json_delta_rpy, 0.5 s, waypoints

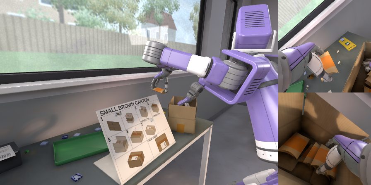R 492 -42 70, -12 -5 -99, 78 62 -13, 84, tips 15 -2 125, 20 97 125, 4 98 125, -12 97 122. L 551 136 267, 0 0 -100, -99 -13 0, 84, tips 15 1 125, 21 -98 125, 4 -99 125, -12 -99 122. Base. Camera -263 809 477, 83 -51 -22, -52 -85 2

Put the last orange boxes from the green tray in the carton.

{"right": {"position": {"x": 0.1, "y": 0.0, "z": 0.3}, "grip": 0.97, "thumb": {"thumb_x": -0.1, "thumb_y": -5.4, "thumb_z": -0.3}, "index": {"index_x": 0.2, "index_y": 5.6, "index_z": -0.2}, "middle": {"middle_x": 0.0, "middle_y": 5.4, "middle_z": 0.0}, "ring": {"ring_x": -0.1, "ring_y": 6.0, "ring_z": 0.0}}, "left": {"grip": 0.72, "thumb": {"thumb_x": 1.0, "thumb_y": -12.0, "thumb_z": 1.0}, "index": {"index_x": -0.8, "index_y": 6.7, "index_z": 1.1}, "middle": {"middle_x": 0.4, "middle_y": 2.9, "middle_z": 0.1}, "ring": {"ring_x": 0.4, "ring_y": 1.8, "ring_z": -0.2}}, "base": {"forward": 0.1, "left": 0.2, "turn_left": 0.0}}
